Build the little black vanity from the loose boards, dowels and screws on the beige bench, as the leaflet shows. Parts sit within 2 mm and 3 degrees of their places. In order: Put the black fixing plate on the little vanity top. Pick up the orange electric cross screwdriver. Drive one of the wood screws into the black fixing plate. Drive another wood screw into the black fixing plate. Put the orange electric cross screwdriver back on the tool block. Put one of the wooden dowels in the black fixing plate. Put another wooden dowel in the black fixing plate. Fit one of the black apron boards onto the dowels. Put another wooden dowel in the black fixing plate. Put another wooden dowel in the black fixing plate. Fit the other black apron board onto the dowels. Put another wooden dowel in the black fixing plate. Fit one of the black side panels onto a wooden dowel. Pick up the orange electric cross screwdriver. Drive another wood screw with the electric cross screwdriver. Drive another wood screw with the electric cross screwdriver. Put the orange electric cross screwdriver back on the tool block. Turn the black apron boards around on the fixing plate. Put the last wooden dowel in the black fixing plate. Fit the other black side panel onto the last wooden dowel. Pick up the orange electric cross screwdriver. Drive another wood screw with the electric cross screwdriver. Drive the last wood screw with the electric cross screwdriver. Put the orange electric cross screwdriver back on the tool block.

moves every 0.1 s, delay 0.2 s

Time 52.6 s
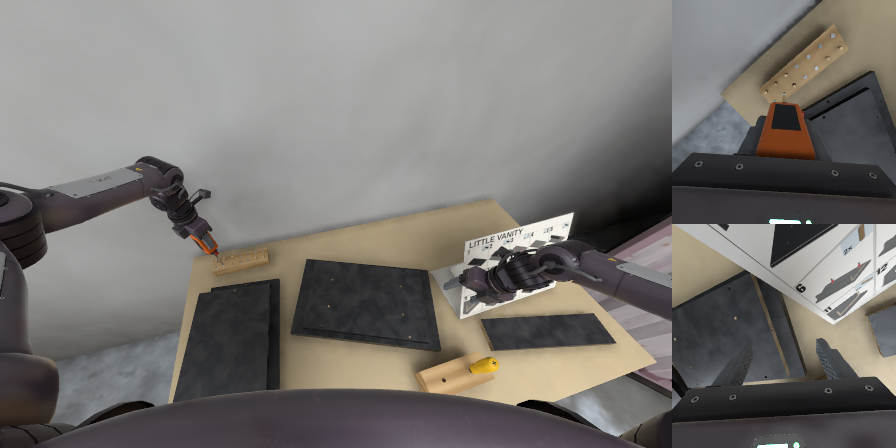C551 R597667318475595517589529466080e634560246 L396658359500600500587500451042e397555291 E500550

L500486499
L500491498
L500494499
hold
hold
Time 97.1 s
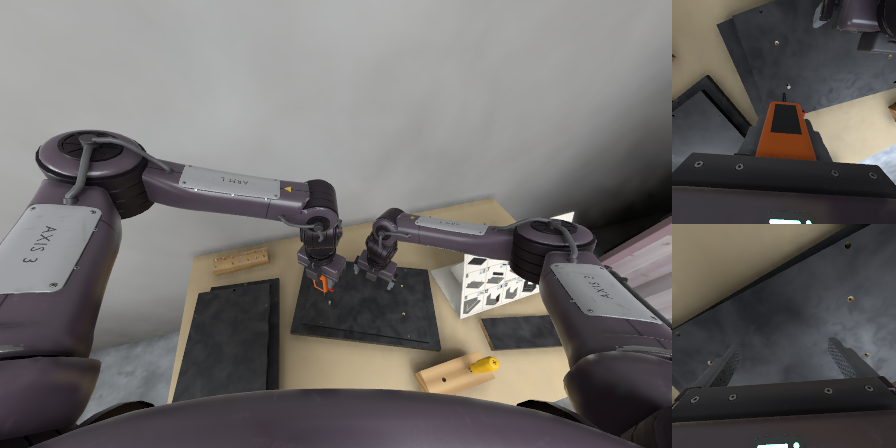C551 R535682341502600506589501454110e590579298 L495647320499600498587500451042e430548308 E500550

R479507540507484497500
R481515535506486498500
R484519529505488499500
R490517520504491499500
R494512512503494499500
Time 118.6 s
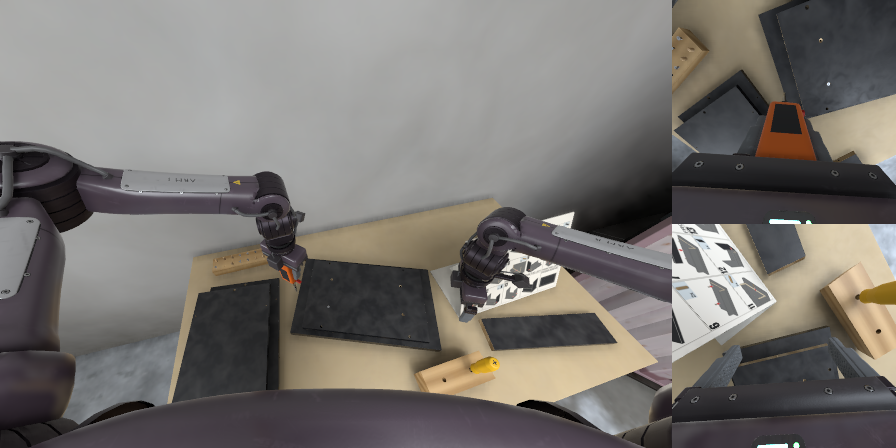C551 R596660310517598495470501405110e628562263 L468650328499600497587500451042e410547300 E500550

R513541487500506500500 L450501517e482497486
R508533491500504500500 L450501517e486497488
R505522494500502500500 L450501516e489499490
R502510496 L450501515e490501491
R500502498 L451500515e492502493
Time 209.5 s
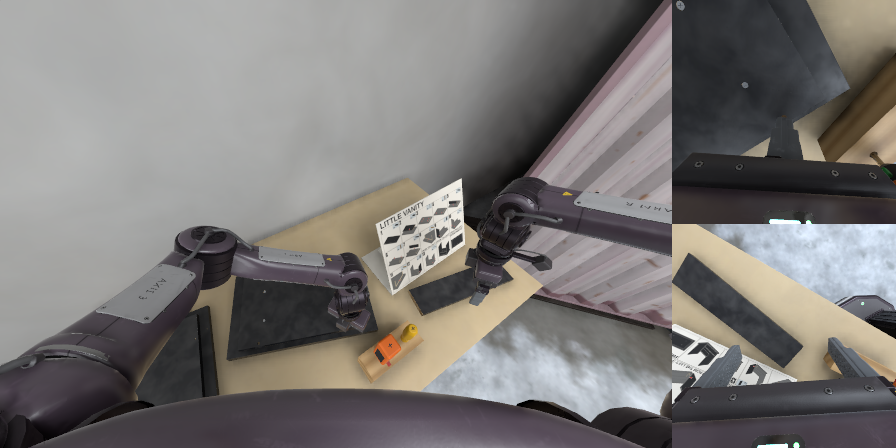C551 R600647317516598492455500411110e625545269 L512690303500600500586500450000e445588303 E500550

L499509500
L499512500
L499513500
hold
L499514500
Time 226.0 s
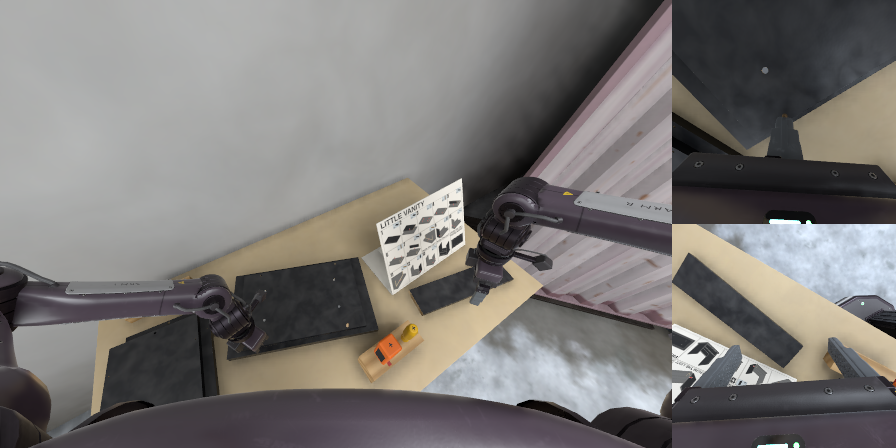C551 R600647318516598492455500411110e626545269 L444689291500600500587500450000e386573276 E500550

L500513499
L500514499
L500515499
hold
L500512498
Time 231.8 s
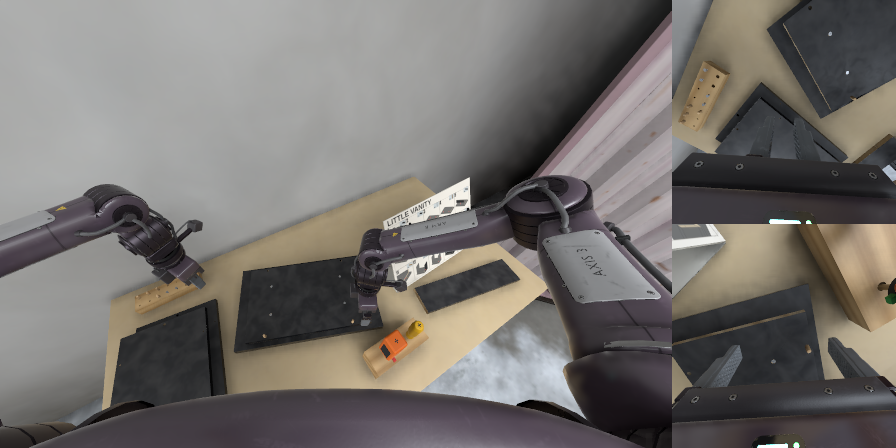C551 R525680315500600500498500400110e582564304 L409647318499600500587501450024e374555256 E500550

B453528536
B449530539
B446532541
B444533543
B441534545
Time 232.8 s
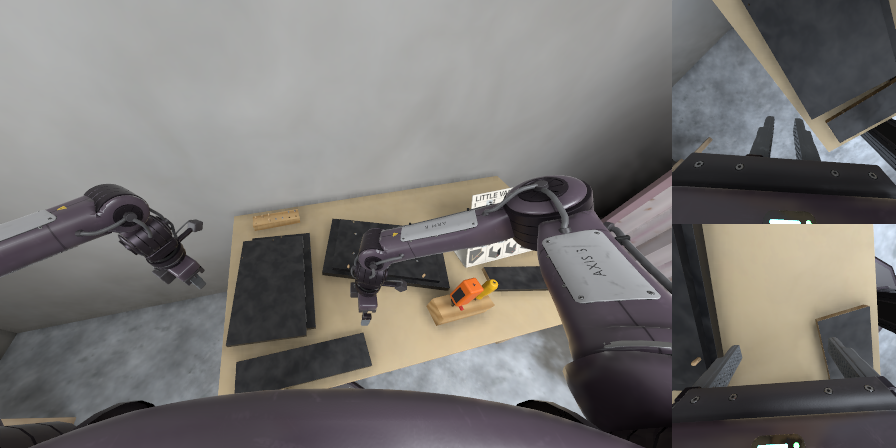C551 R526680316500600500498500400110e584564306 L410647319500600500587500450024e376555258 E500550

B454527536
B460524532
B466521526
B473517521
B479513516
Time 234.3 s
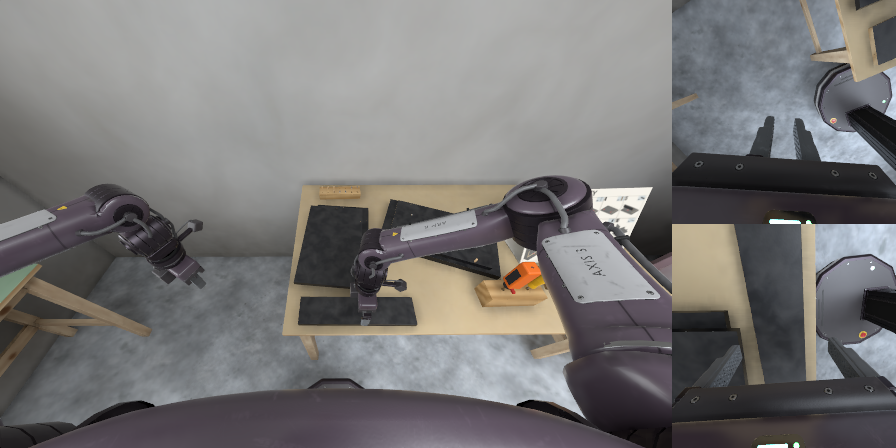C551 R525680316500600500498500400110e583564305 L409647319500600500587500450024e376555258 E500550

R502507500
R503514500
R503516500e501515497
R503514499e502517496
R503508499e502511497
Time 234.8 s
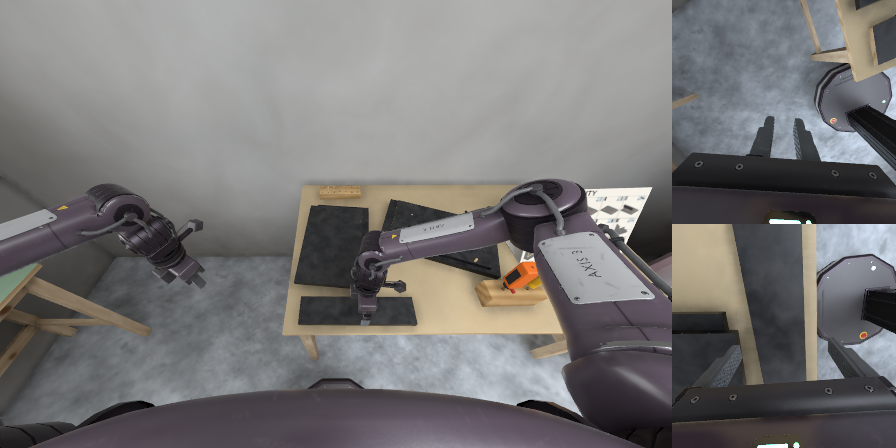C551 R526683316500600500498500400110e582566305 L409647319500600500587500450024e376555258 E500550

hold
hold
hold
R501505500
R501511500
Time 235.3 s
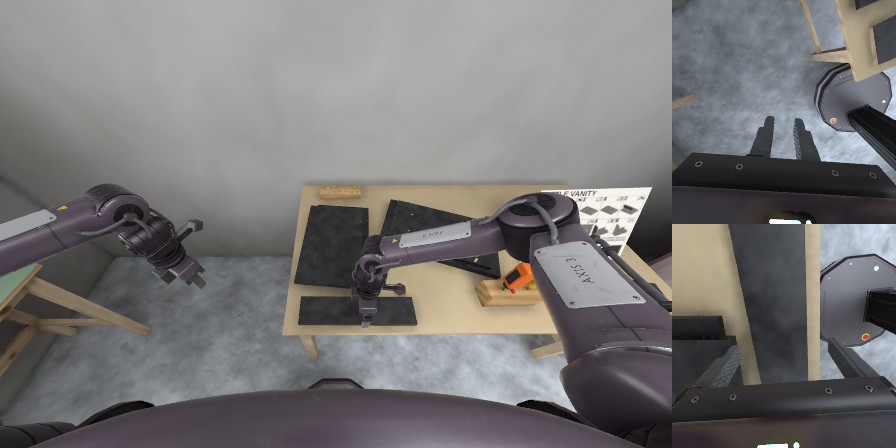C551 R526687317500600500498500400110e583571304 L409647319500600500587500450024e376555258 E500550

R501517500
R500523501
R500524500
R501522500
R501518500
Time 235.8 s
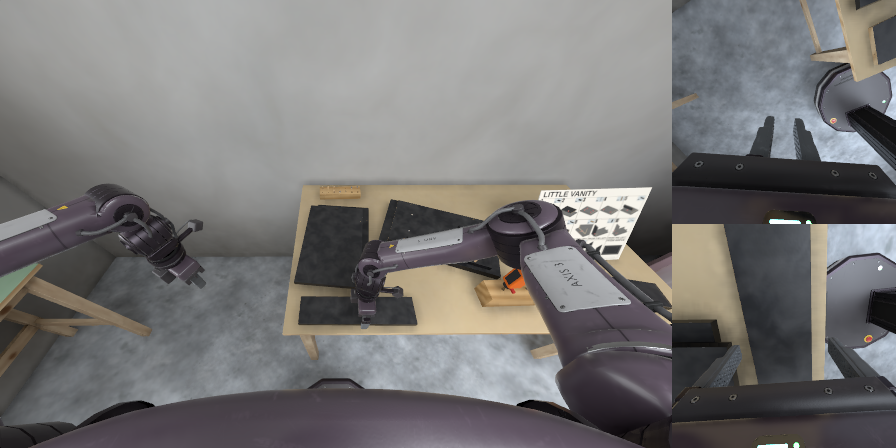C551 R526695317500600500498500400110e581576304 L409647319500600500587500450024e376555258 E500550

R501514499
R501509499
R501506499
hold
hold
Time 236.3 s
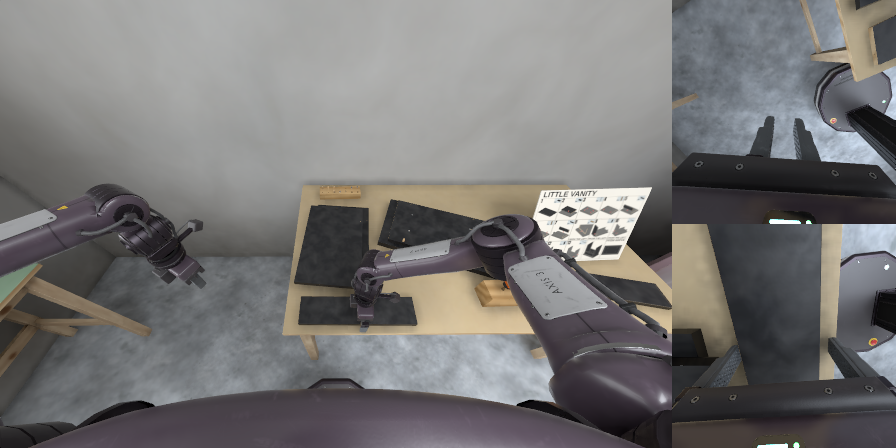C551 R527704318500600500498500400110e578582302 L409647319500600500587500450024e376555258 E500550

R500499500500499500460
R501499500500499500460
R501499500500500500460
hold
hold
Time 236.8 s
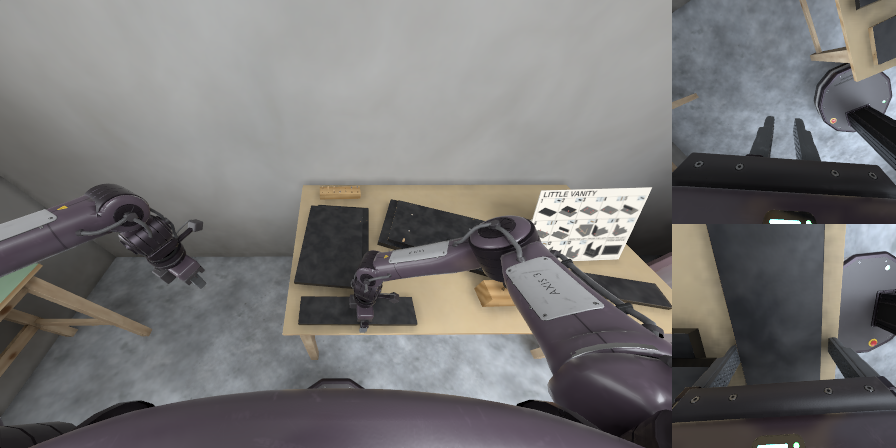C551 R526705318500600500499500400110e577582302 L409647319500600500587500450024e376555258 E500550

R501499498500500501460
R501499498500500500490
R500499499500500500490
R500499499500500500490
hold
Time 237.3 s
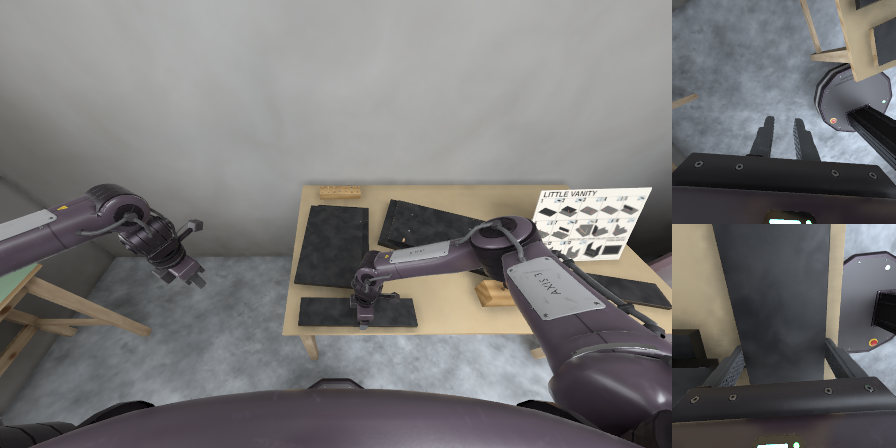C551 R527705317500600500499500400095e577582302 L409647319500600500587500450024e376555258 E500550

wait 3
R501495499 L507500500500497498520
R501489499 L516502502500492494500
R499480500500501501500 L527504505500486490500
R496471500498503502500 L536506508501482487500
R489467502495507504500 L542508509501479484500
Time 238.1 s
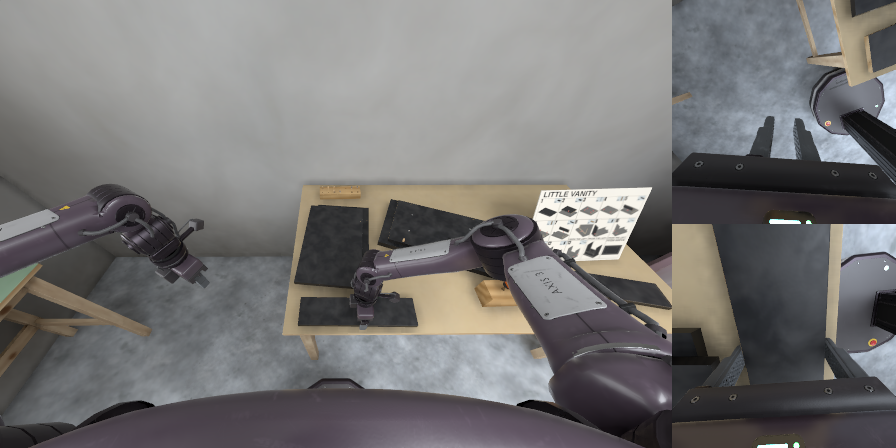C551 R526703317500600500499500400095e578581302 L412648320504600500589496455024e376555259 E500550

R481467504491511506500 L544508510500477482500
R472471506488515507500 L544507512500476482500
R466476508485518509500 L545507512501476482500
R462481509483520510500 L545507512501476482500
R461485509483521511500 L544507512500476482500
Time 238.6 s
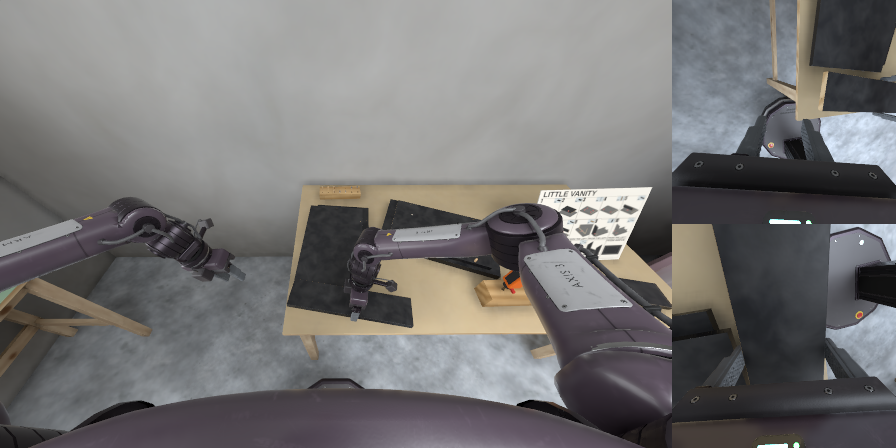C551 R518688320491599488482486403095e580576304 L434653326532595507595469494044e377559261 E500550

R461487510483521511500 L542506512501477483500e504509508
R462487511483521511500 L538505511501480485500e504508508
R461486511483521511500 L528503508501485488500e504510506
R461486511484521510500 L518502504501490492500
R463486510485520510500 L509500501501495497500
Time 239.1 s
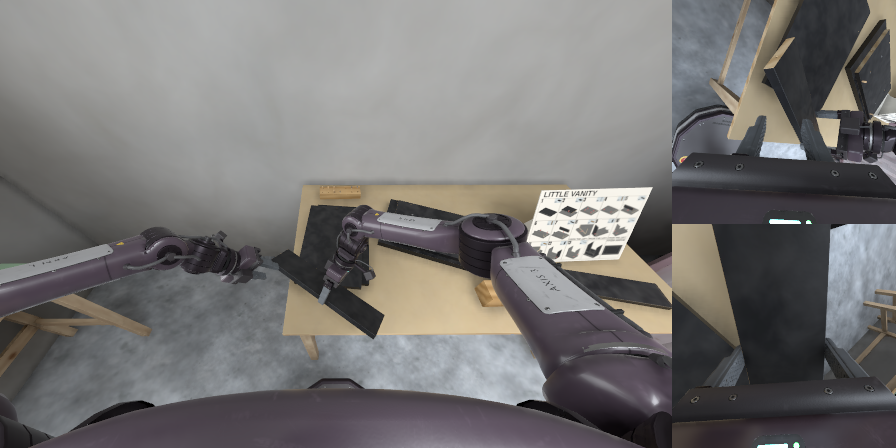C551 R496680326463586465453450427095e569583303 L457657333553581526574441531044e378564263 E500550

R467487509486518509500 L504499499500498499500
R476489507490513507500
R485492504494508505500 L501499499
R494496501497504503500
R500497499
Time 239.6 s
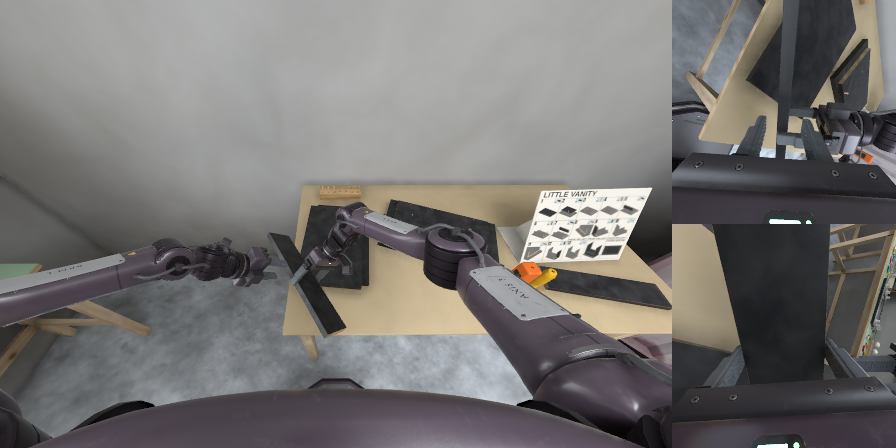C551 R477674332436567462443426464095e556588301 L462658334556576532566436538044e379566263 E500550

hold
hold
hold
hold
R501497497
R502497496
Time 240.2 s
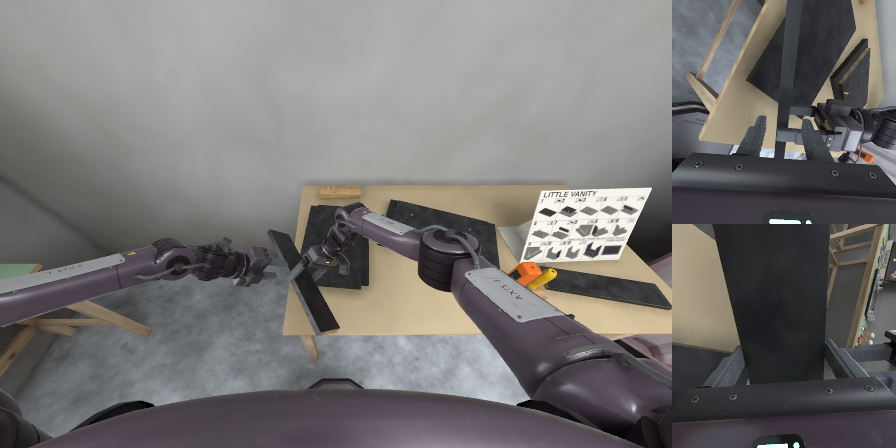C551 R475673333434565462444424468095e554589301 L462658334556577531566436538044e379566263 E500550

hold
hold
hold
L503503500
R501497498 L506507502
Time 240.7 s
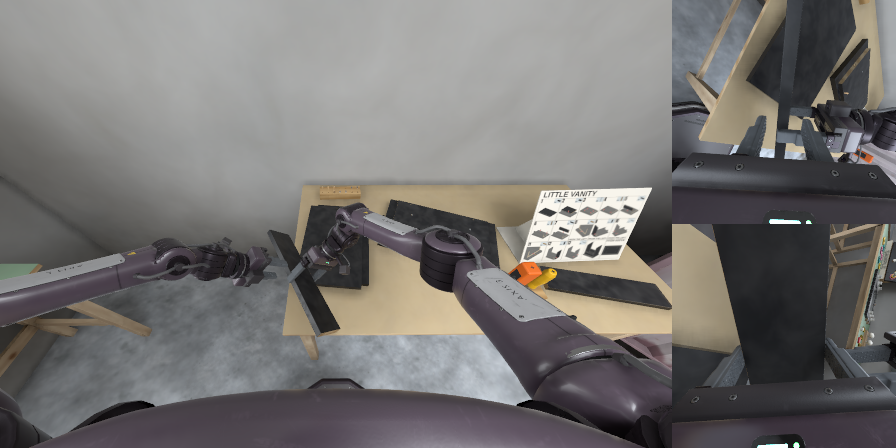C551 R475673332434564462444424468095e555589301 L462658334556577531566436538044e379566263 E500550

L511513504501500500500
L515518507
L516519508
L515518507501501501500
L512516505
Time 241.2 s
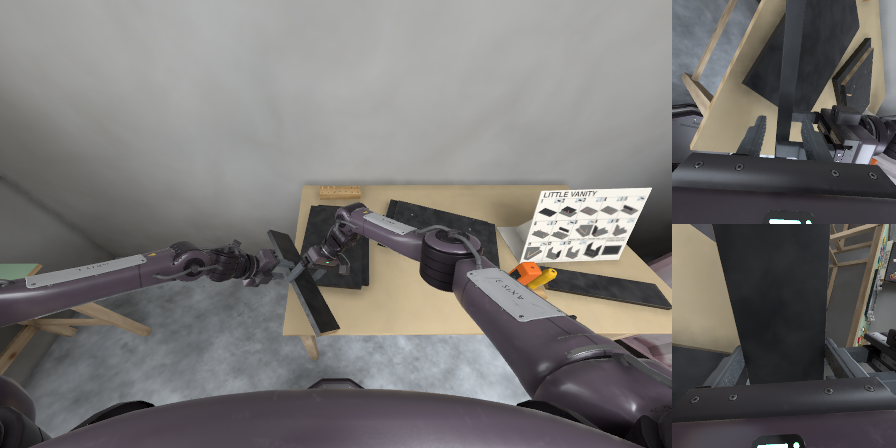C551 R475673332434565462444424468095e555589301 L467665337556576532566435538044e382570268 E500550

L510512504500500500500
L507507502
L504504501
hold
hold
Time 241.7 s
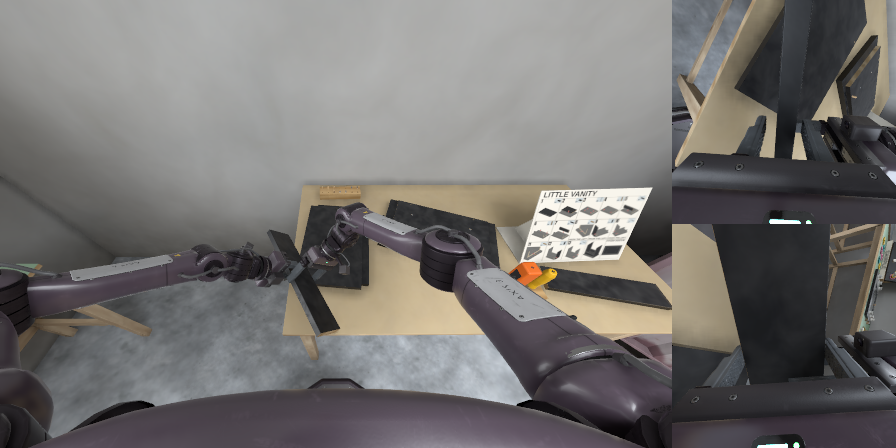C551 R475673332434565462444424468095e555589301 L472672340556576532567435537044e387575275 E500550

L501499499500500500460
L501499499500500500460
L501499499501500500460
hold
L501499498500500500461
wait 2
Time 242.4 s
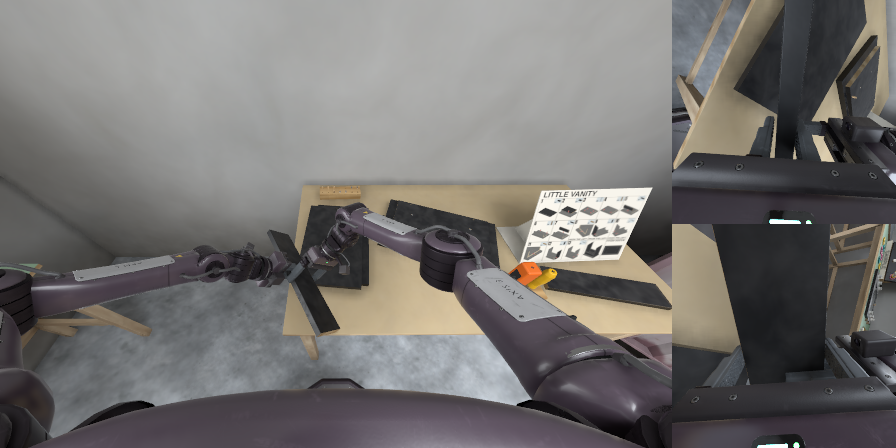C551 R475673332434565462444424468095e555589301 L473672340557576532567435537018e388576275 E500550

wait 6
R501498498500500500515
hold
hold
hold
hold
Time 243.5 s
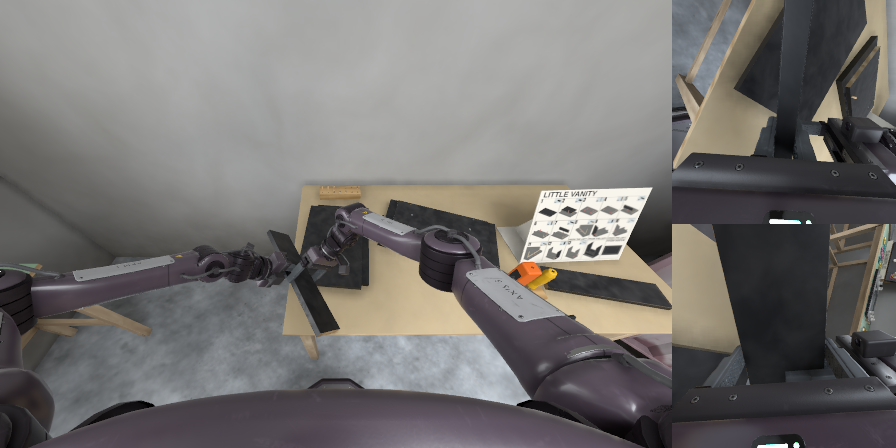C551 R475673332434565462444424468095e554589301 L472672340557576532566435537018e388576275 E500550

hold
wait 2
R502499497
hold
R506495499
R512489503
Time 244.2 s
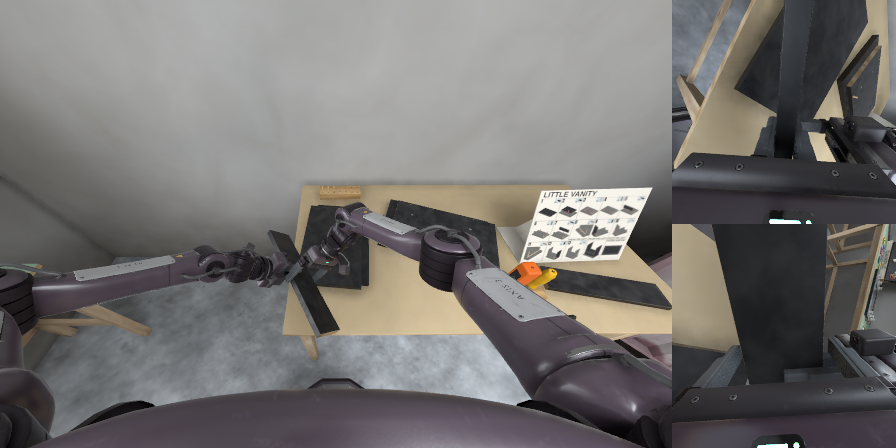C551 R475673333434565462444424468110e554589301 L473673340556576532567435537018e388576275 E500550

R518482507
R523477510e518486507
R522477510e515485507
R517483506e508489503
R510490502e500494502 L500498499500500500500
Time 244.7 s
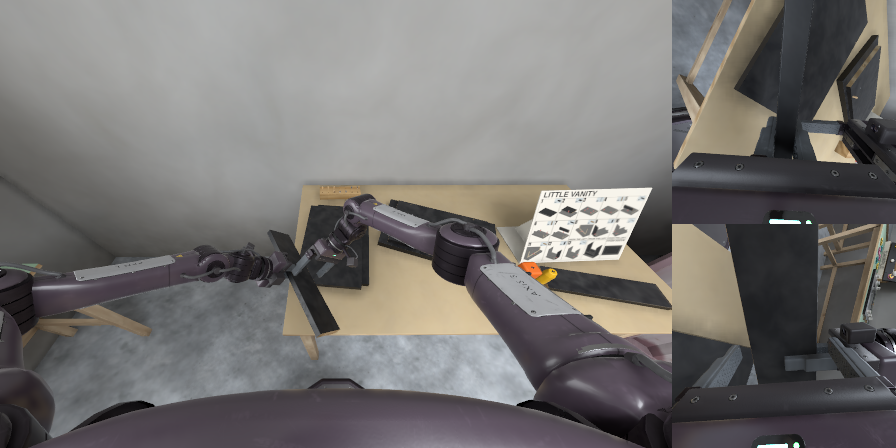C551 R482666336434565462444424468110e562585303 L473672340556576532567435537018e388576275 E500550

hold
R501498498
hold
hold
R506499499502497500460
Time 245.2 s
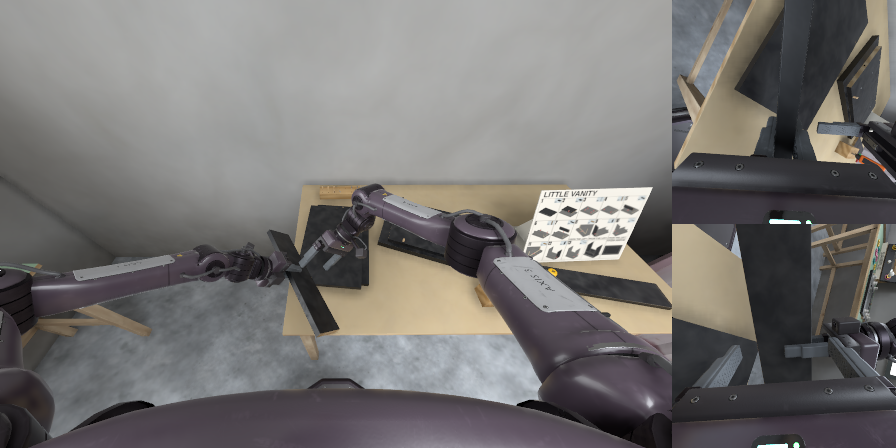C551 R487662339434565462444424468110e565582304 L472672340556576532567435537018e388576275 E500550

R512498501505493498460
R518497505509488496460
R524497508513484494500
R530496510515480493500
R532496510515479493460
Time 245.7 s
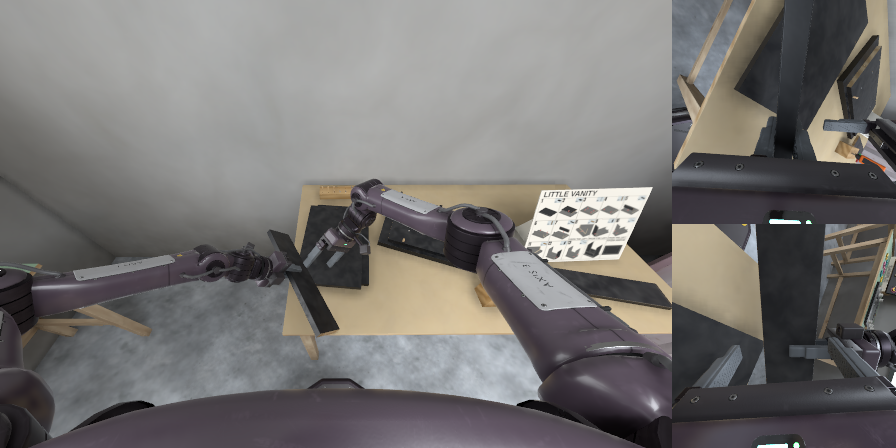C551 R491661341440569461446428457110e563578305 L472672340556576532567436537018e388576275 E500550

R531496511515480493460
R528497509514481493460
R521497506510486495460
R514498503506491497460
R508499500503496498460
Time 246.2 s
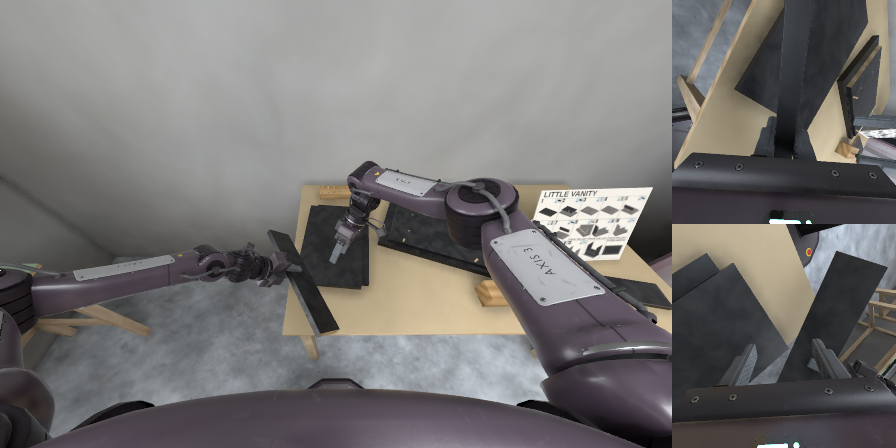C551 R507660348465587465461452421070e561566308 L473672340556576532567436537018e388576275 E500550

R502498498501499499460
R501499498500500500469
hold
hold
hold
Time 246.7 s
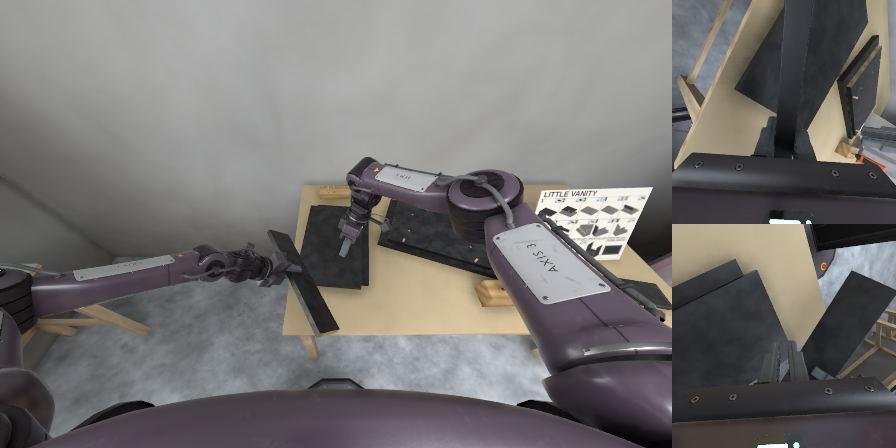C551 R510659349470590467466458416003e561564309 L472672340556576532567436537018e388576275 E500550

B502498497
B507493487
L502498499 B515486472
B523479458
R506501501 B529472447
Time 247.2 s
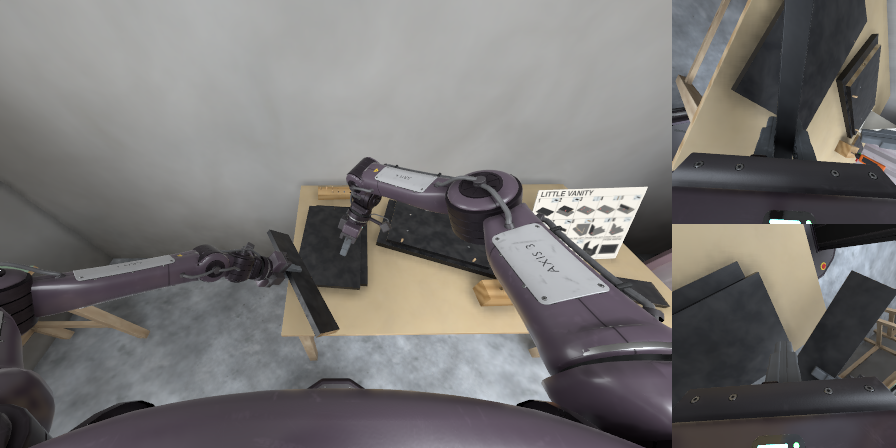C551 R511659350471590467466458416000e562564310 L473672340556576532567435537018e389576276 E500550

B533466438
B536463432
B537462429
B536462429
L499497496 B534464432
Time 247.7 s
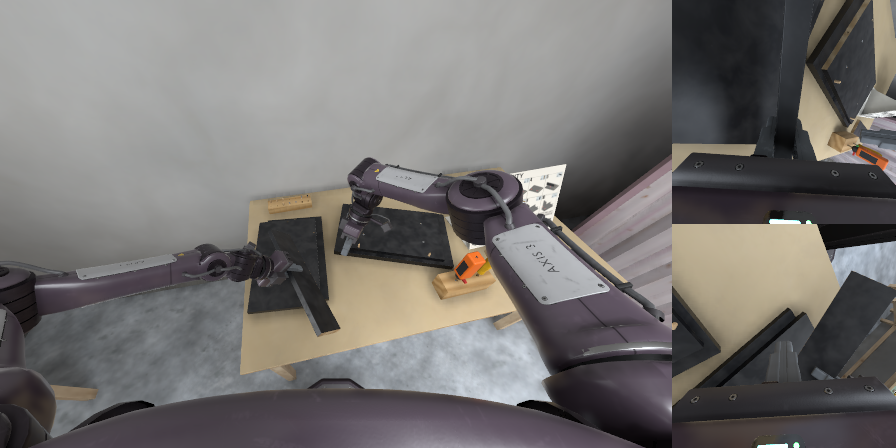C551 R511660349470589467466457416000e562564308 L473672340556576532567436537018e389576275 E500550

B531468439
B527473448
B522479460
B515486473
B507494487
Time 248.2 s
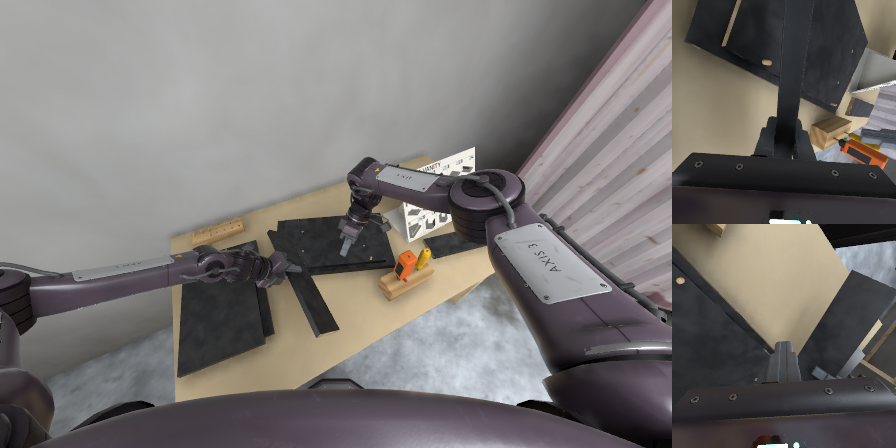C551 R510660348470589467467457416000e560564307 L472672339556577532567436537018e386575274 E500550

hold
hold
hold
hold
hold
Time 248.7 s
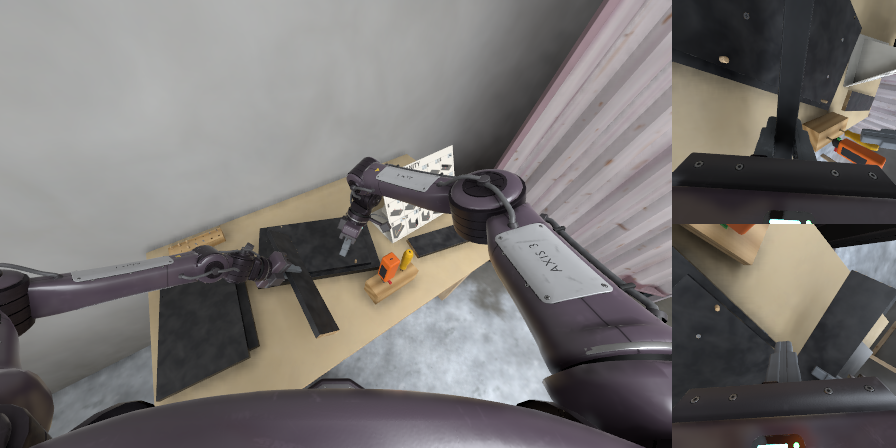C551 R510659349470590467467458416000e562564309 L472672339556576532567436537018e387575275 E500550

hold
hold
hold
R504497499503497499500 L504494495498496501500
R511497503506493498500 L509489493495491503500
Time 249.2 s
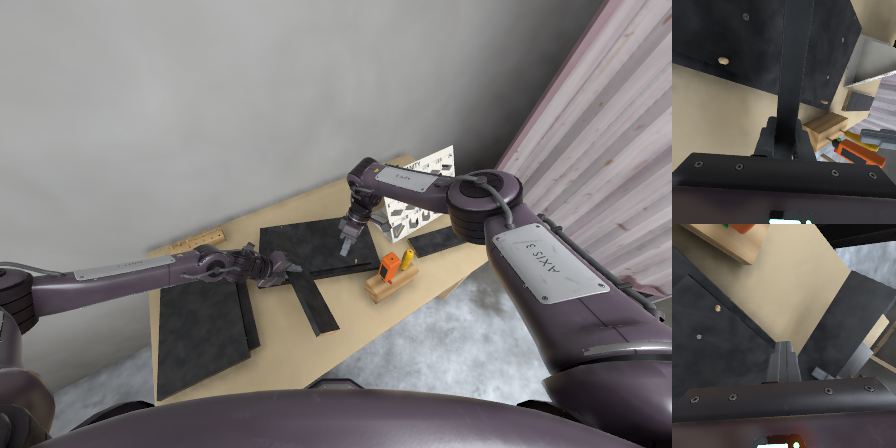C551 R510660349470589467466458416000e560564308 L472672340556577532567436537018e387576275 E500550

R519496508509488496500 L516481490491484504500
R525495511512483494500 L521474485487478505500
R528494514515480493500 L524470482485476506500
R529493515516479493500 L524470482485475507500
R528493516516479493500 L521474487485474507500
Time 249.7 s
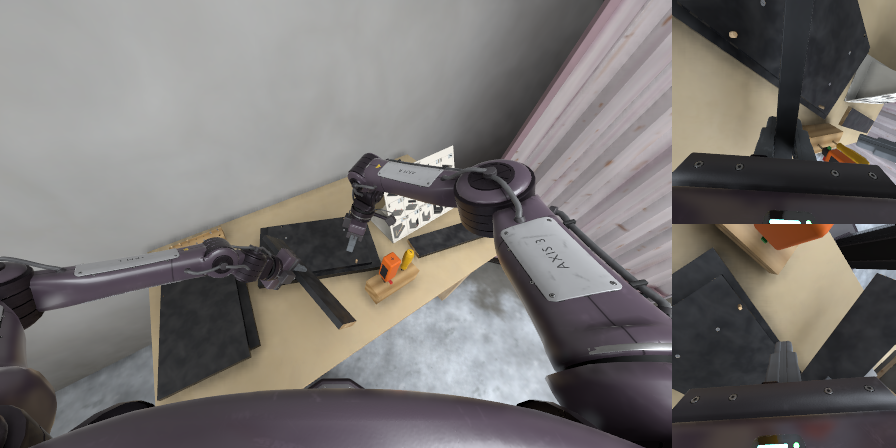C551 R517658353481595475480471406000e563559309 L478665336543584533559446560018e389575278 E500550

R525494514514481493500 L518481494485475507500e540497538
R518495510510486495500 L511497509486477506500e541499533
R511496506507491497500 L504512523488479506500e540504526
R506498503 L498524533488480505500e540507521
R501499500501499500500 L496528538489481504500
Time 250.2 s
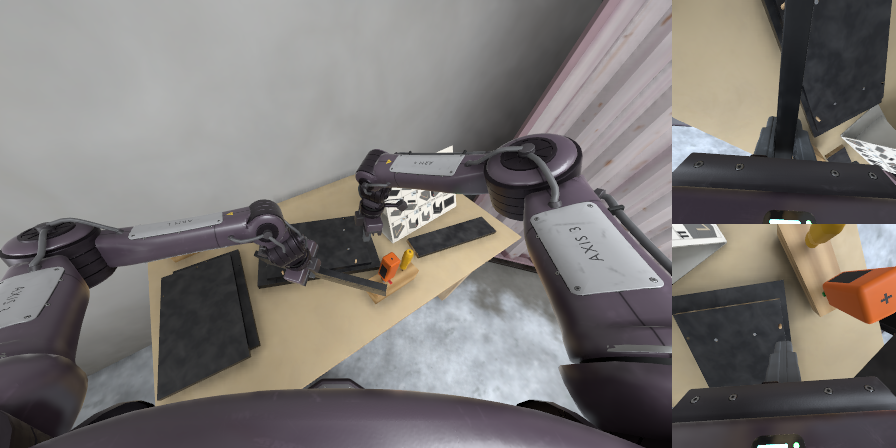C551 R530655362499600497514497401000e569550309 L487656333517596522526474593018e406574295 E500550

L495528538490481504500
L497525534491482504500e551502515
L497518525494487504500e546498512
L498510518497492503500e537500506
L498504508498496501500e523502502
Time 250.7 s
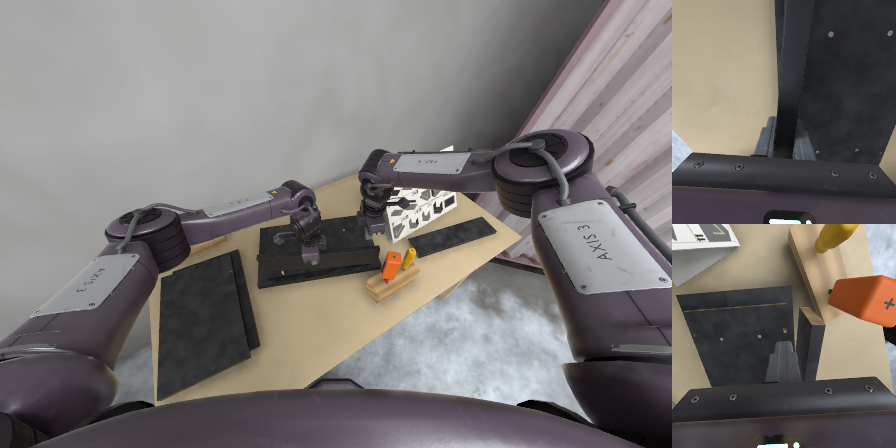C551 R531655362500600500518500402000e571549308 L486672352502600503491497600018e431577304 E500550

Le510501501
hold
hold
hold
hold
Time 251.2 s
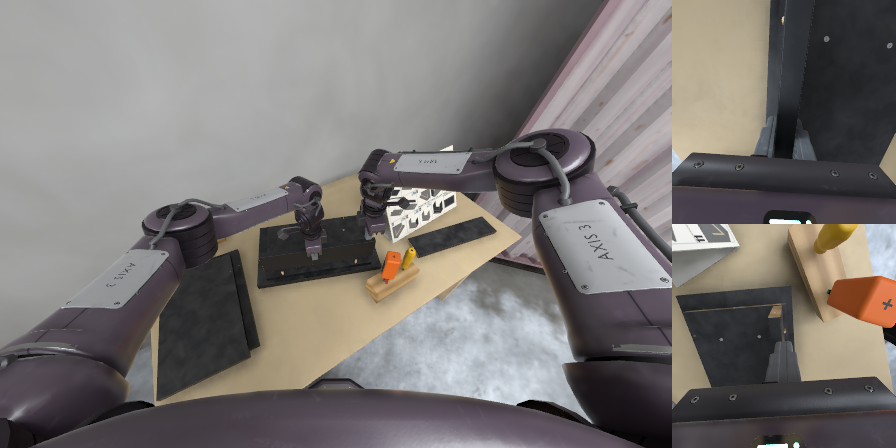C551 R531655362500600500517500402000e571549308 L485675357499600500484500599018e440577306 E500550

hold
R500500499 L500498498
hold
hold
hold
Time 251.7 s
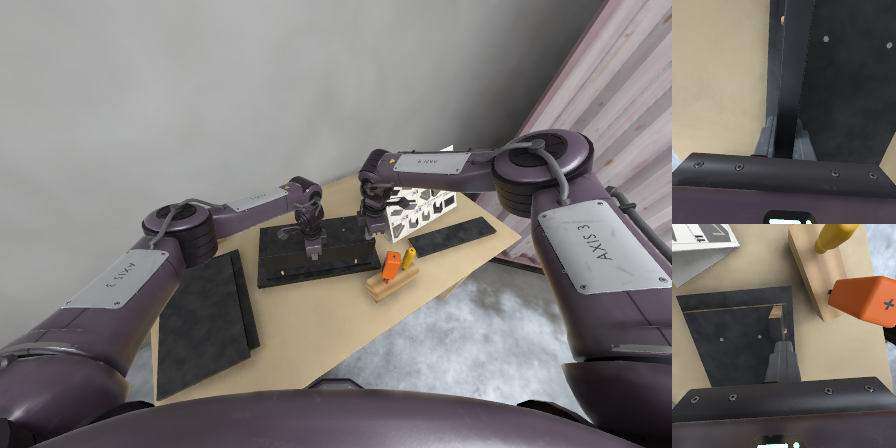C551 R531655363500600500517500402000e571549308 L485675357499600500484500599018e440577306 E500550

L500498496
L500499495
L499500494
L499501493
L499501494
L500500495
